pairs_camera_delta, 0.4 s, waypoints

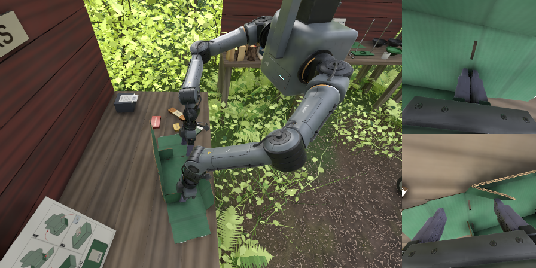R -76 74 1044, -16 85 50, 31 52 -79, 94. L -81 287 887, -28 72 64, 27 70 -67, 6. Base. Camera 855, 2 -70 -72

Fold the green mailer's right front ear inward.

R: position x=-38 y=-28 z=+20 rotation rx=+0.1 ry=+0.1 rz=-0.1 grip=-1 | L: position x=+5 y=+10 z=+12 rotation rx=-0.1 ry=+0.5 rz=-0.3 grip=-6 | base forward=+0 left=+0 turn_left=+0.0
